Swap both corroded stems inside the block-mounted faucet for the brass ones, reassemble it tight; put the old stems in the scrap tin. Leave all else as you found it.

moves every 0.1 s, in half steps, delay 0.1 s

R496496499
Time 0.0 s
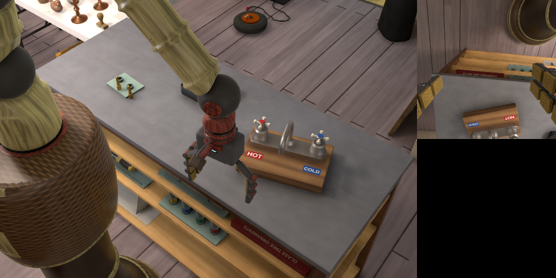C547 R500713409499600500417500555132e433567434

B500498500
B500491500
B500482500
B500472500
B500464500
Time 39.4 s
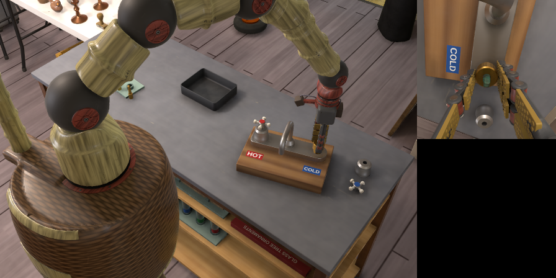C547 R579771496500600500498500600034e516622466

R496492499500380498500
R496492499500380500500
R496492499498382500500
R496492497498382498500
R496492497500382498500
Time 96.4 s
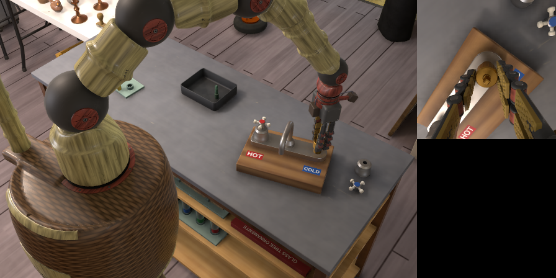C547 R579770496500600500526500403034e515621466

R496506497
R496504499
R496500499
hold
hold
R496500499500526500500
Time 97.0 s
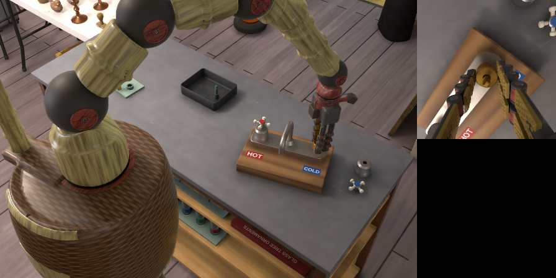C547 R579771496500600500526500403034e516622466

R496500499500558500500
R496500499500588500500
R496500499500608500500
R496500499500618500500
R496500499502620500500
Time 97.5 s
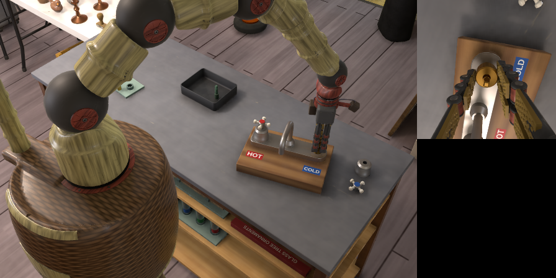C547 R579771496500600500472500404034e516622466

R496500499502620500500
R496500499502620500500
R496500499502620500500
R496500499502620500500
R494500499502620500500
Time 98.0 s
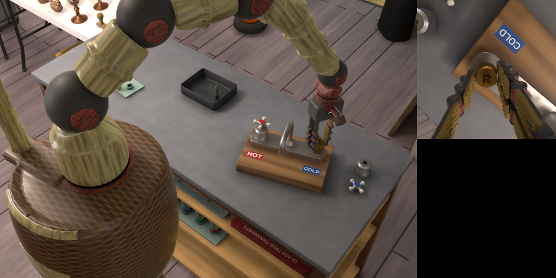C547 R579771496500600499401500485034e516622466

R494500499502620500500
R494500499502620500500
R494500499502620498500
R494500499502620498500
R494500499502620498500
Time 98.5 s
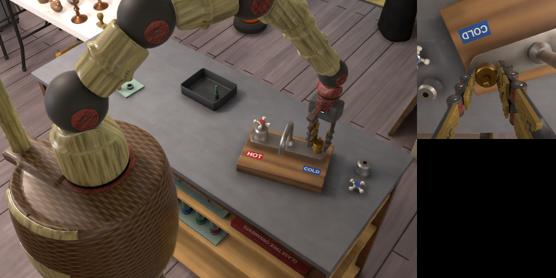C547 R579771496500600499437500578034e516622466

R494500499502620498500
R494500499502620498500
R494500499502620500500
R496500499502620500500
R496500499502622500500
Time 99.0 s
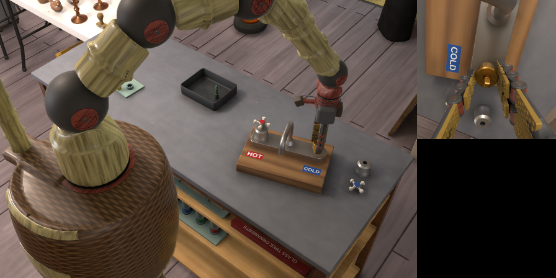C547 R579771496500600500535500593034e516623466

R496500499502622498500
R496500501502620498500
R496500501502620498500
R496500499502620498500
R496500499502620498500
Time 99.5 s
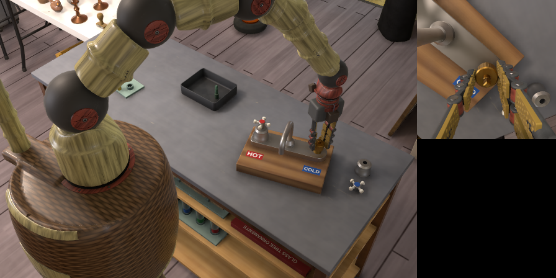C547 R579771496500600500596501526034e516623466

R496500499500620498500
R496500499500618498510
R496500499500602498509
R496500499500580498500
R496500499500546498500
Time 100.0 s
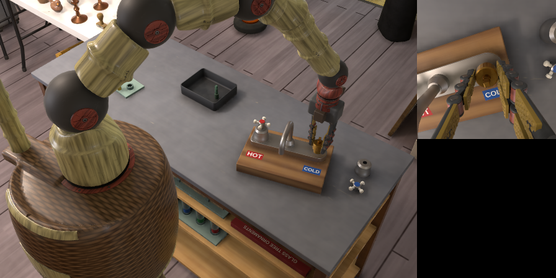C547 R579771496499600500574500433034e516623466

hold
hold
hold
hold
R498496500500502500500
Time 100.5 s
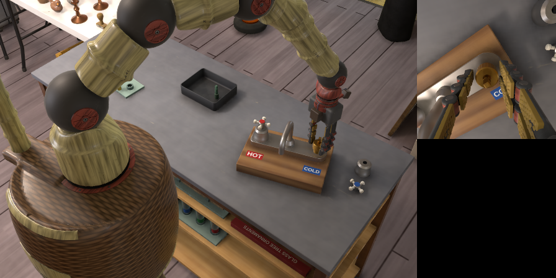C547 R579772496500600500560500420043e516623466

hold
hold
hold
R496496499500472500500
R496496499500440500500
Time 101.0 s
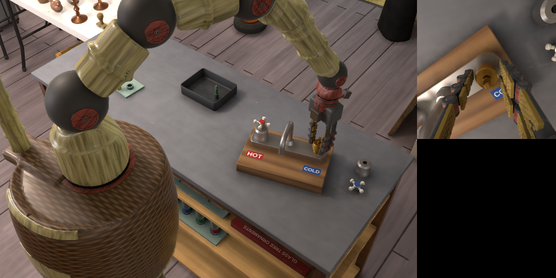C547 R579772496500600500564500423043e516623466

R496496499500410500500
R498496500500394500500
R498494498500384500500
R496494497500382500500
R496496497500382498500
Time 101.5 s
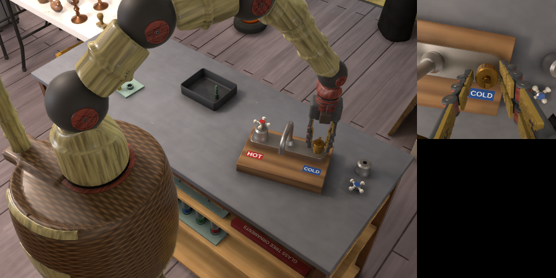C547 R579772496500600500600500503043e516623466

R496496499500380498500
R498496500500380500500
R498494500500382500500
R498496500500382500500
R496496499500382500500
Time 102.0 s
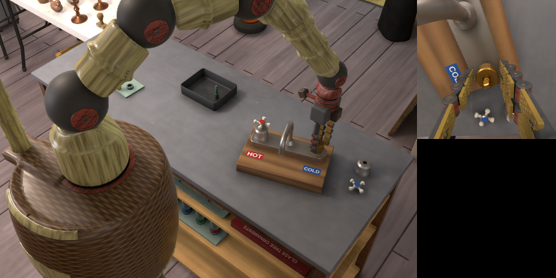C547 R579772496500600500548500588043e516622466

R496496499498380500500
R496496499498380498500
R498494500500382498500
R498494498500382500500
R498496498500382500500
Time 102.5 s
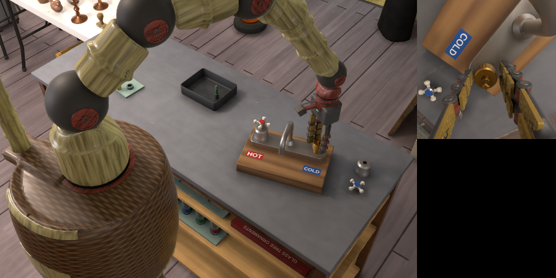C547 R579771496500600500449500586043e516622466

R496496499498382500500
R496496499498382500500
R498494500500380500500
R498496500500380500500
R498496500500382500500
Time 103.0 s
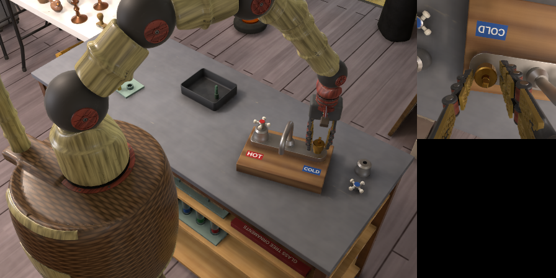C547 R579771496500600500400500499043e516622466

R496496499500382498500
R496496499500382498500
R496496499500380500500
R498496500500380500500
R498496500500382500500
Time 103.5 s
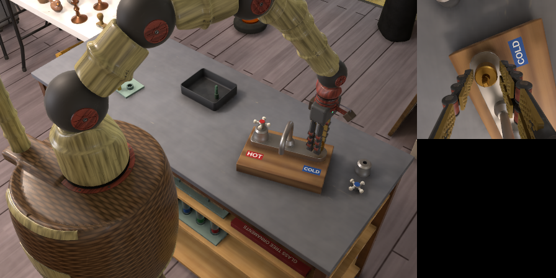C547 R579771496500600500451500413043e516622466

R498494498500386498487
R496494499500400498500
R496494499500420500500
R496496499498454500500
hold
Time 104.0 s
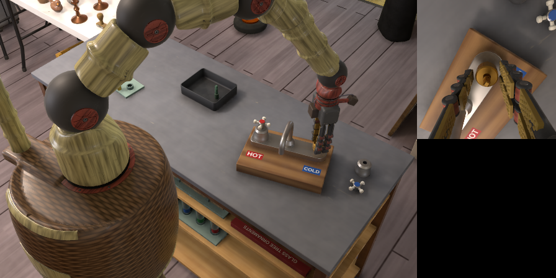C547 R579771496500600500525500403042e516622466

R498496500500498500500
R496496499
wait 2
R496496499500500500493
R496496499500500500504
hold
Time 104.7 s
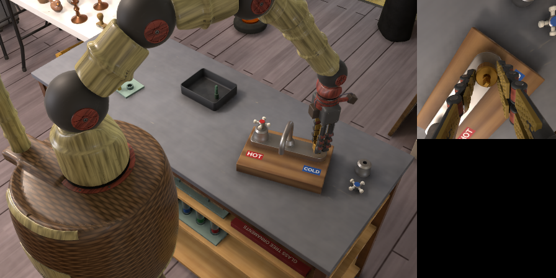C547 R579771496500600500526500403034e516622466

hold
R496496499502528500500
R496496499502558500500
R496496499500588500500
R496496499502606500500
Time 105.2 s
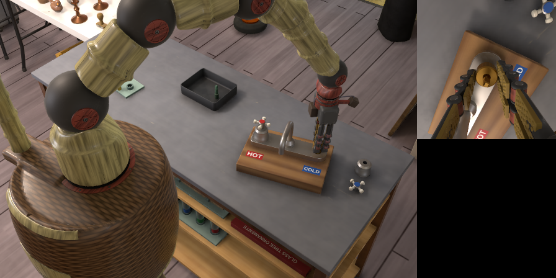C547 R579771496500600500492500400034e516622466

R496496499502618500500
R496496499502620500500
R496496499502618500500
R496496499502618498500
R496496499500620498500
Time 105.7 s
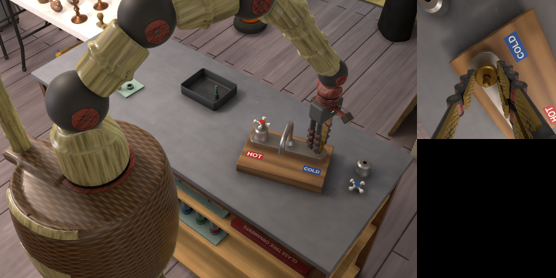C547 R579771496500600500410499456034e516622466

R496496499502620498500
R494496497502618498500
R494496497500618498500
R494496499500620498500
R494496499500620498500
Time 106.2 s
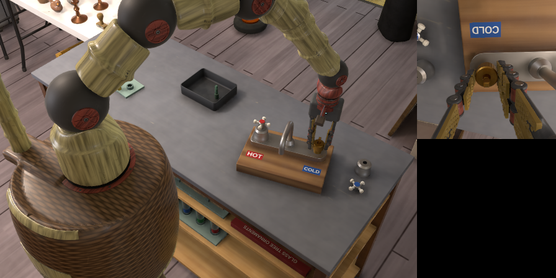C547 R579771496500600500417500556034e516622466

R494496499500618498500
R494496499500618500500
R494496499500620500500
R494496499500620500500
R494496499500618500500
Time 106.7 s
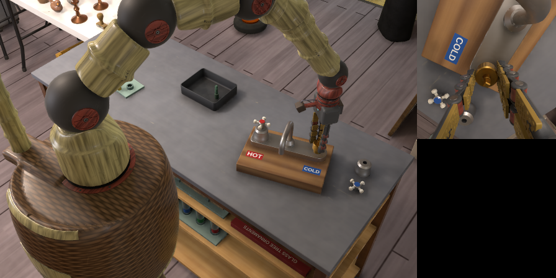C547 R579771496500600500506500600034e516622466

R494496499500618500500
R494496501500620500500
R494496501500620500500
R494496501500618500500
R496496501500618500500
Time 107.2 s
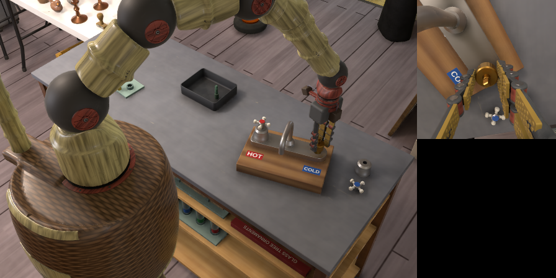C547 R579771496500600500584500554034e516622466

R496496501500618500500
R496496501502620500500
R496496501502620500500
R496496501500616500510
R496496501500600500509
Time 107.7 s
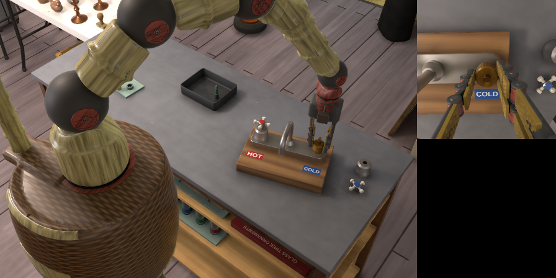C547 R579772496500600500584500446034e516622466

R496496499502578500500
R496496499502546500500
hold
hold
hold
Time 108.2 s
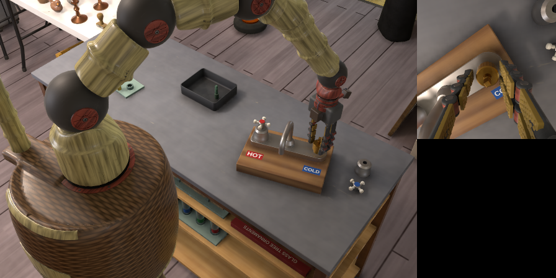C547 R579772496499600500559501419043e516622466

hold
R498496500
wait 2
R496496499500472498500
R496496499500442498500
R498496500498412500500
R498496500498394500500
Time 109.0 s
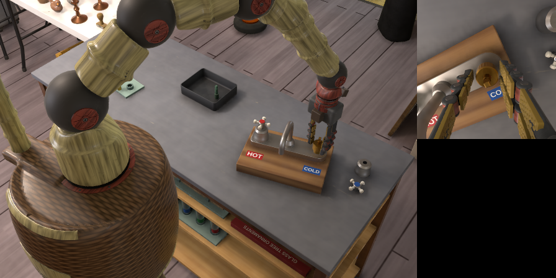C547 R579772496500600500578500437043e516622466

R498496500500384500500
R496496499500382500500
R496496497500380500500
R496496499500380500500
R498496500500382500500
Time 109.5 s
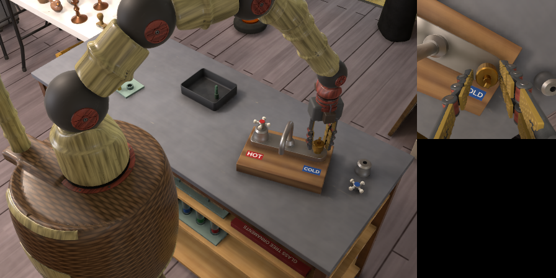C547 R579772496500600500597500524043e516622466

R498496500500382500500
R498496500500382500500
R496496497500382500500
R496496497500382498500
R496496499500380498500
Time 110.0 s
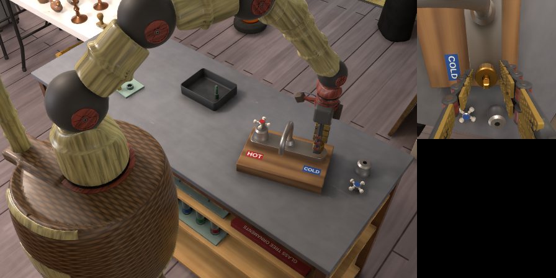C547 R579772496500600500529500596043e516623466

R498494500500380500500
R498496500498382500500
R498496500498382500500
R496496499500380500500
R498496500500380500500
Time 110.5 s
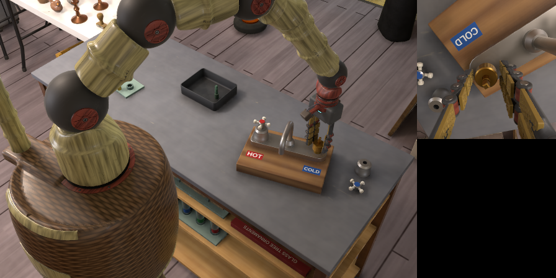C547 R579772496500600500425500566043e516622466

R498496498500382500500
R496496499500382498500
R496496499500382498500
R496496499500382500500
R498496500500382500500
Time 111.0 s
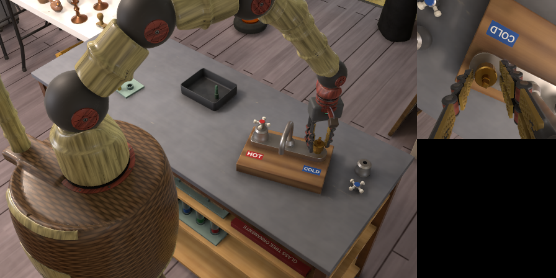C547 R579772496500600500405500468043e516622466

R498496500500380500500
R498496500500380498500
R498496500500382498500
R496496499500384500486
R496496497498400500500
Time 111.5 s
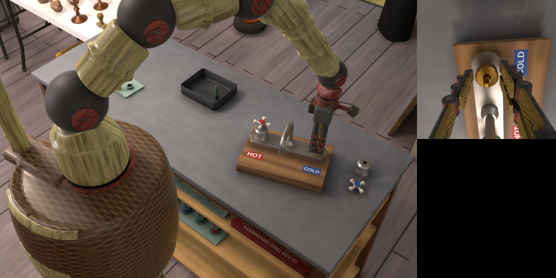C547 R579772496500600500479500402043e516623466

R498496500500422500500
R496496499500454500500
hold
hold
hold
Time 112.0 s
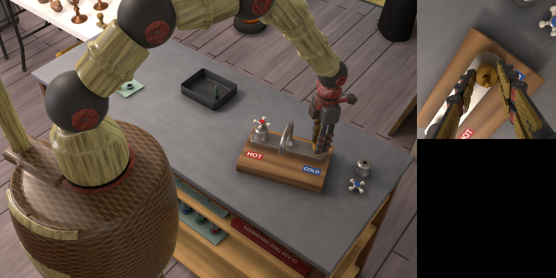C547 R579772496500600500527500404035e516623466

R496496499500500498493
R496496499500500498504
hold
hold
R496496499500528500500
R496496499500560500500
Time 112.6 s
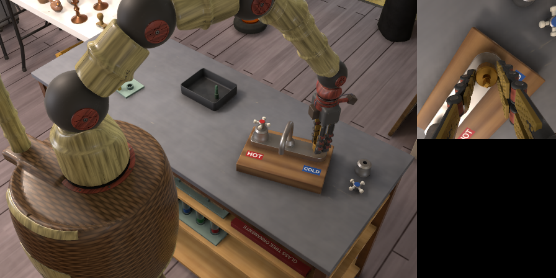C547 R579772496500600500521500402034e516622466

R496496499500590500500
R496496499500606500500
R496496499500616500500
R496496499500618500500
R496496499500620500500
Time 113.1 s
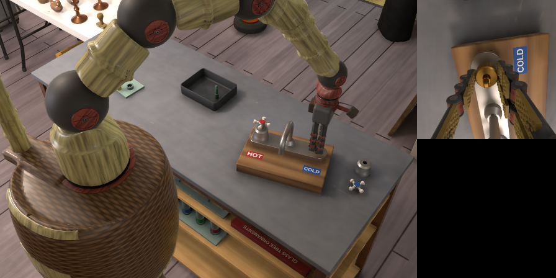C547 R579772496500600500436500424034e516622466

R496496499500620500500
R496496499500618500500
R496496499502618500500
R496496499502620500500
R494496499502620500500
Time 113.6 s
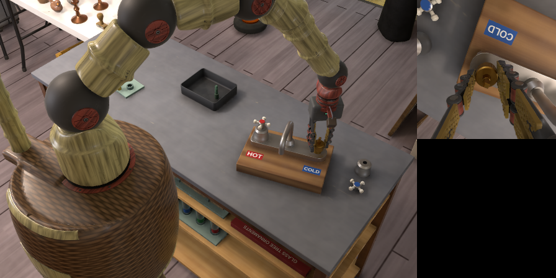C547 R579772496500600500402500517034e516623466

R494496499502618500500
R494496499502618500500
R494496499500620500500
R494496499500620500500
R494496499502618500500
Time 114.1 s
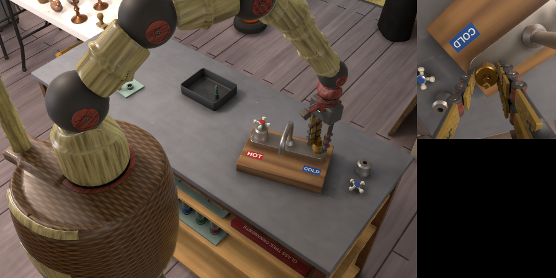C547 R579772496500600500465500594034e516623466

R494496499500618500500
R494496499500620500500
R494496499500620498500
R494496499500618498500
R494496501502618500500
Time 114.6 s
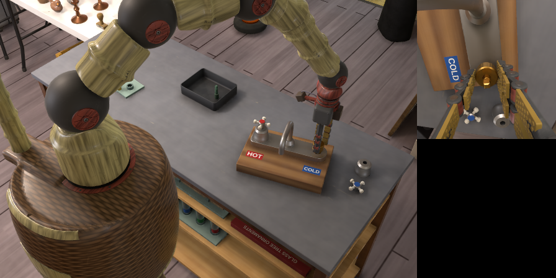C547 R579772496500600499563500577034e516623466

R494496501502620500500
R496496501502620500500
R496496501502618498500
R496496501502618498500
R496496501502618498500
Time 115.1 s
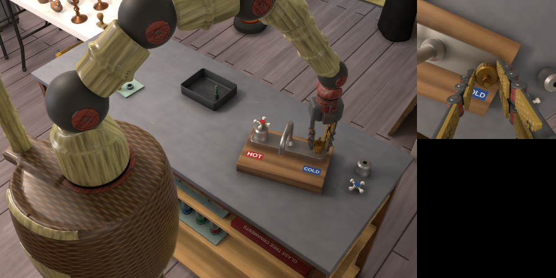C547 R579772496500600500599500485034e516623466

R496496501502616498510
R496496499500600498509
R496496499500580498500
R496494499500546498500
R496494499500518498500
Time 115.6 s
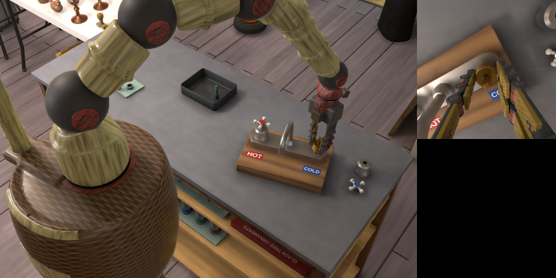C547 R579772496499600500560500420036e516623466

hold
R498496500
hold
hold
hold
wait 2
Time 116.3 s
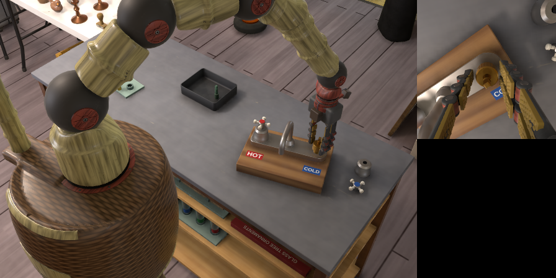C547 R579772496500600500559500419043e516623466

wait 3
R496496497500474500500
R496496497500444500500
R496494499500416500500
R498494500500398500500
R498496500500388500500
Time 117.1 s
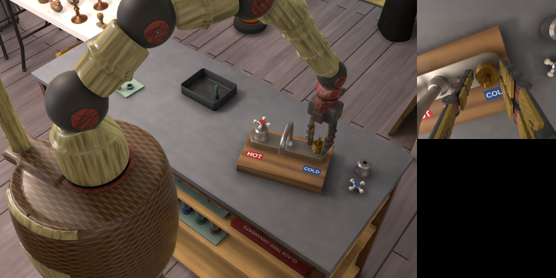C547 R579772496500600500587500451043e516622466

R498498500500386500500
R496496499500388500500
R496494499500388500500
R496496497500386500500
R498496498500386498500
